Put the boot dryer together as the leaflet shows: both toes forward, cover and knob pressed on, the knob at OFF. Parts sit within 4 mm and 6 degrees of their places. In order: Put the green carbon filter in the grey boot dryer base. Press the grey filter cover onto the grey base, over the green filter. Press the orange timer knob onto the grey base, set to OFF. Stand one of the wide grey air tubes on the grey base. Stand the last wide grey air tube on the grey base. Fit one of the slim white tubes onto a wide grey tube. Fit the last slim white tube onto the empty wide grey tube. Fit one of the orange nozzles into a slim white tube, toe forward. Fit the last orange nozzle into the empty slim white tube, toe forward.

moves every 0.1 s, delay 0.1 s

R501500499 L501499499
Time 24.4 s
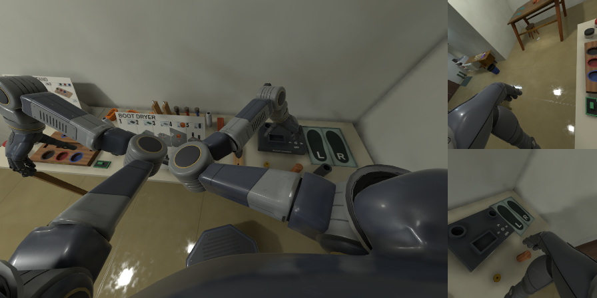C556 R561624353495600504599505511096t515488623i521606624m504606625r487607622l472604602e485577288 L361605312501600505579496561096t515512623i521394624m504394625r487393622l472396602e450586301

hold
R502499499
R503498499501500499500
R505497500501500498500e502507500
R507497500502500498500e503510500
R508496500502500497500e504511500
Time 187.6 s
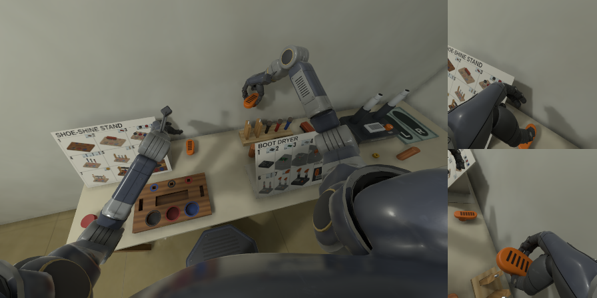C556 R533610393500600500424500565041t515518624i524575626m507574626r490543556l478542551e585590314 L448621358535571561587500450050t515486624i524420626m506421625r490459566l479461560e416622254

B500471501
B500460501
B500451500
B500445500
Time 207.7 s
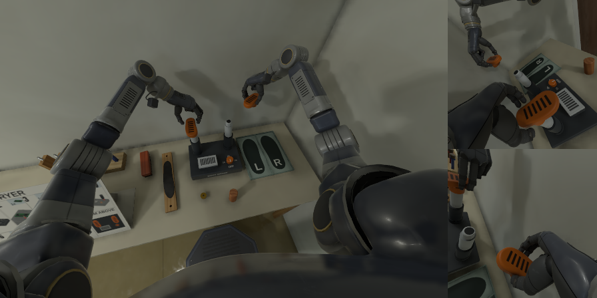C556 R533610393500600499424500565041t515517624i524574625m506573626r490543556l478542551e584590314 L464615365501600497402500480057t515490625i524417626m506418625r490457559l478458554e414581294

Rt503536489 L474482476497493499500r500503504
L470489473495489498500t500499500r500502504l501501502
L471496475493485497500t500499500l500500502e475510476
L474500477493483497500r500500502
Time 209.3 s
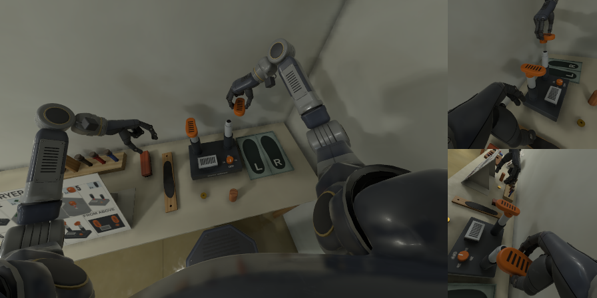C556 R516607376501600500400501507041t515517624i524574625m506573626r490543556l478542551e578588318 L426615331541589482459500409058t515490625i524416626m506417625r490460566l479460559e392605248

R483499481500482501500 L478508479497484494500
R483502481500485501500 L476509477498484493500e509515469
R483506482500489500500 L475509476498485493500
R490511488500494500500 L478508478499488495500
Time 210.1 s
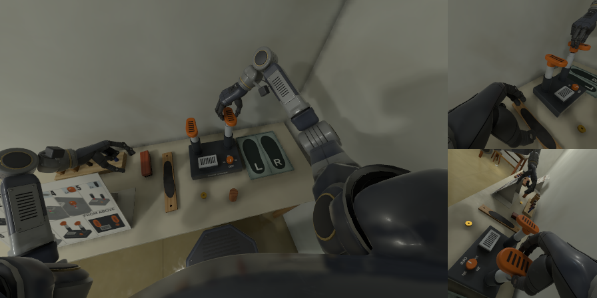C556 R507612367500600501402500482041t514517624i524574625m507573626r490543556l478542551e574591319 L411621317558582495491500400058t515490625i524416626m506417625r490460566l479460559e400616229

hold
hold
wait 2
R502499499
hold
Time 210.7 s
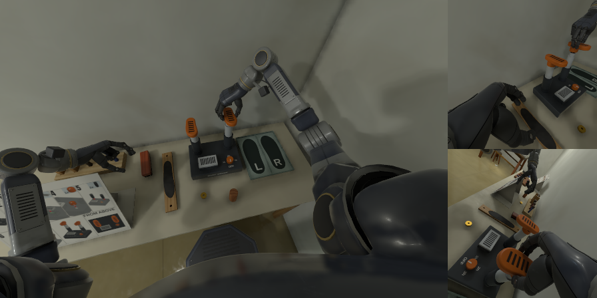C556 R507612367500600500402500482041t513517624i524574625m507573626r490543556l478542551e574591319 L411621317557582495492500400058t515490625i524416626m506417625r490460566l479460559e400616229

hold
hold
R500501498500501500500t504535489i498483496
R500503498500502500500
R501504499500502500500
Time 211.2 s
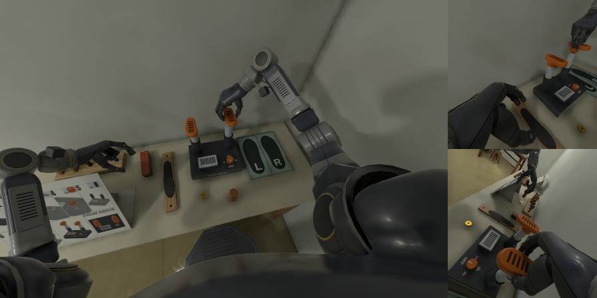C556 R507613367500600500401500484041t514517624i524574625m507573626r490543556l478542551e574591318 L411621317557582495492500400058t515490625i524416626m506417625r490460566l479460559e400616229

R501504499
R500505499
R500505499
R501505499
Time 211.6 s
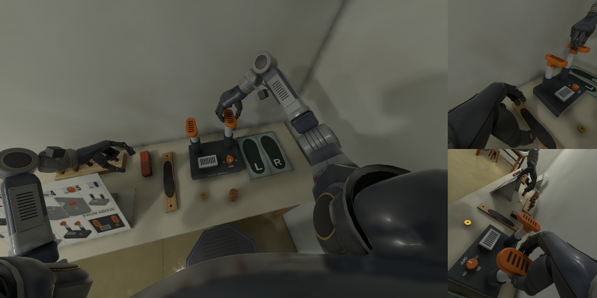C556 R507615367500600500401500485041t514517624i524574625m507573626r490543556l478542551e574593317 L411621317557582495492500400058t515490625i524416626m506417625r490460566l479460559e400616229

R501505499
R501505499t505535489m499483494
R501505498
R501505499
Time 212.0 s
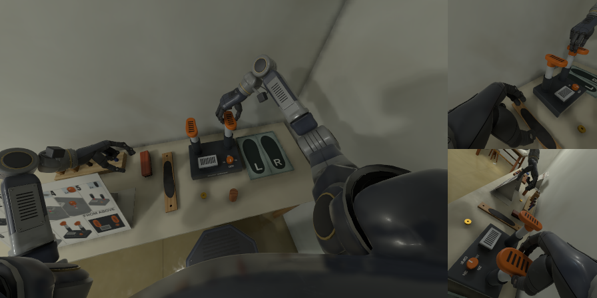C556 R507618367500600500401500485041t515517624i524574625m506573626r490543556l478542551e574594317 L411621317557582495492500400058t515490625i524416626m506417625r490460566l479460559e400616229

R500505499
R500505499
R501503499
R501501499
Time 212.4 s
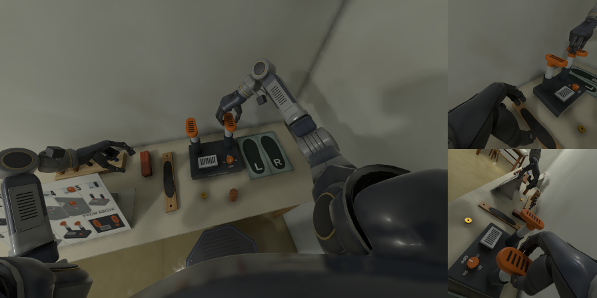C556 R507620367500600501401500485041t515517624i523574625m506573626r490543556l478542551e574595316 L411621317557582495492500400058t515490625i524416626m506417625r490460566l479460559e400616230

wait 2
Rt502524495i499488498m499489497
R501500499t500506500i500497500m500497500
Rt500499500i500501500m500501500
R501499499t500498500i500502500m500502500
Rt500497500i500504500m500504500
R501497499t500495500i500505500m500506500r500500501l500500501
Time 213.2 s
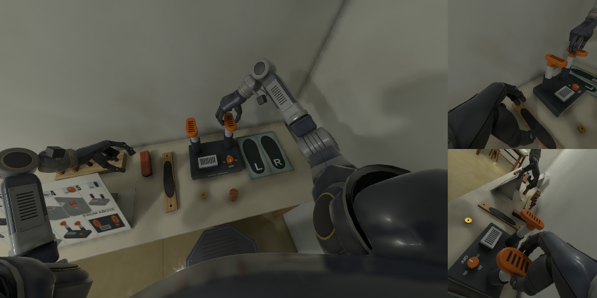C556 R507619367500600500401500485047t515514625i524577626m506576626r490543556l478542551e574595316 L411621317557582495492500400058t515490625i524416626m506417625r490460566l479460559e400616229

R500490499t500493500i500508500m500508500r500498504l501498503
R500481499t500496500i500505500r500499503l501498505
R500472499498503499500t500499500m500503499r500498506l500499503e501484508
R501466499497507499500r500499505l500499502e502481509
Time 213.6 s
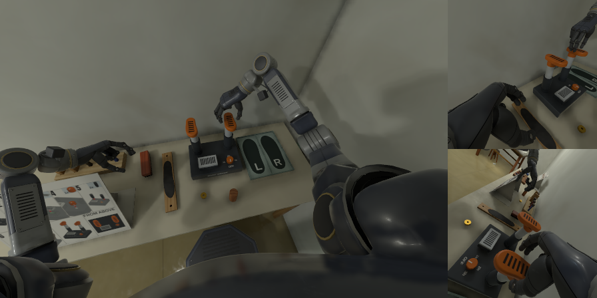C556 R507612367500600499401500487059t515509625i524583626m506583626r490541560l479540555e574591318 L411621317557582495492500400058t515490625i524416626m506417625r490460566l479460559e400616229

R506470497495511500500t500501500r500500504l500500502
R511478495493514500500r500500502
R516489493492516500500r500500502l500500502
R519497491491517501500l500500502
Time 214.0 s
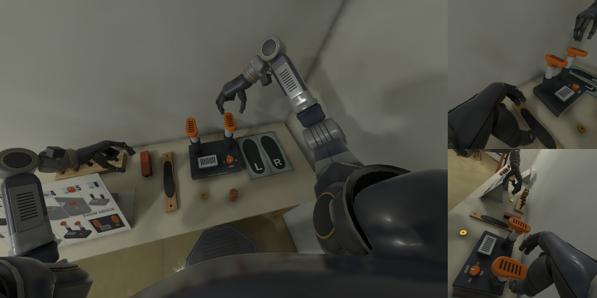C556 R511602365500599490400500507058t515510625i524583626m506583625r490541564l478540557e578588318 L411621317557582495492500400058t515490625i524416626m506417625r490460566l479460559e400616229

R519502491491516501500r500500502
R518503491492516501500
R517503491493516502500l501500501
R516503492493516503500e513511485
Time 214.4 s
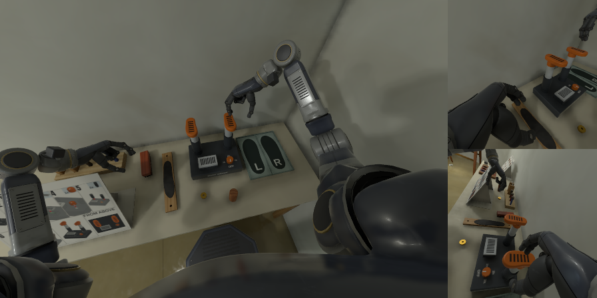C556 R519603361493597478405500532058t515510625i524583626m506583625r490540566l478540559e583594312 L411621317557582495492500400058t515490625i524416626m506417625r490460566l479460559e400616229

R516504492492516503500
R517505491492516503500
R517505491493516504500
R517505492494516504500
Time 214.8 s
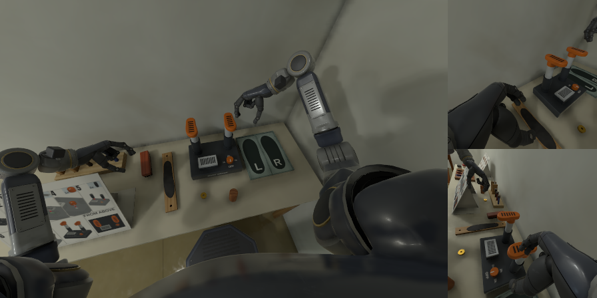C556 R525605358481594470416500554058t515510625i524583626m506583625r490541566l479540559e588601304 L411621318557582495492500400058t515490625i524416626m506417625r490460566l479460559e400616229

R517504491494516505500
R518504491494516505500
R519505490494516505500
R520506489495516506500
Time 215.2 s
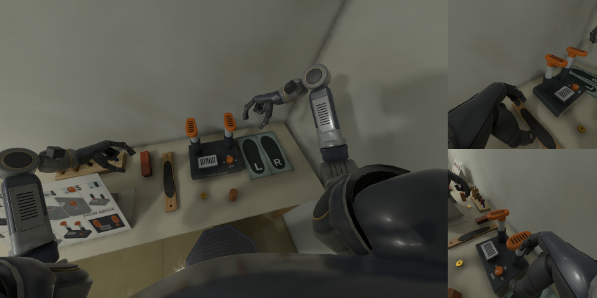C556 R533608354466589468432500574058t515510625i524583626m506583625r490541566l479540559e590608294 L411621318557582495492500400058t515490625i524416626m506417625r490460566l479460559e400616229

R521506489495515506500
R521506488495514506500e501515473
R519506489497512505500
R516505491498508503500
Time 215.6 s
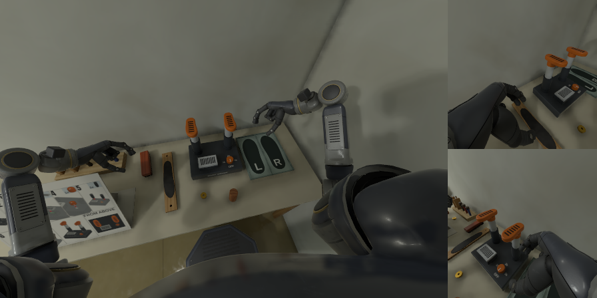C556 R541610350452583472450500587058t515510625i524583626m506583625r490541566l479540559e590616282 L411621318557582495492500400058t515490625i524416626m506417625r490460566l479460559e400616230

R509502494499504501500
hold
hold
R500500500
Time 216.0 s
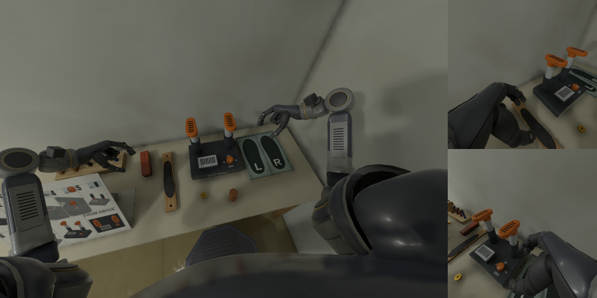C556 R543611348450582473453500588058t515510625i524583626m506583625r490541566l479540559e589617279 L411621318557582495492500400058t515490625i524416626m506417625r490460566l479460559e400616230

hold
hold
hold
hold
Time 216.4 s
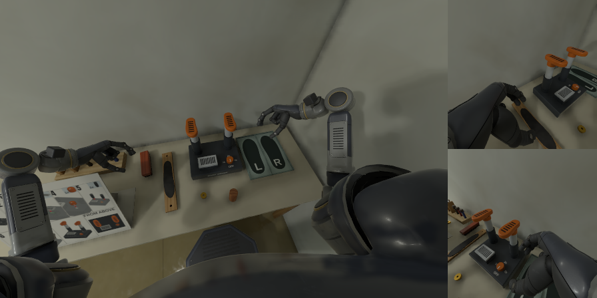C556 R543611349450582473453500588058t515510625i524583626m506583625r490541566l479540559e589617280 L411621318557582495492500400058t515490625i524416626m506417625r490460566l479460559e400616230

hold
hold
hold
hold
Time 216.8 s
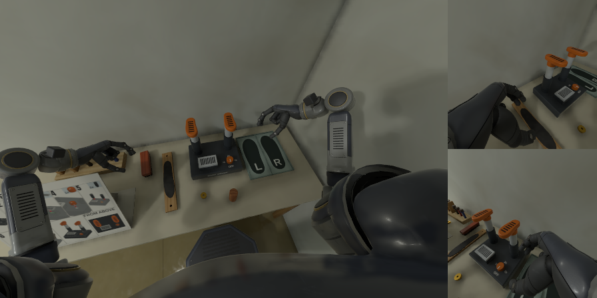C556 R543611349450582473453500588058t515510625i524583626m506583625r490541566l479540559e589617280 L411621318557582495492500400058t515490625i524416626m506417625r490460566l479460559e400616230

done
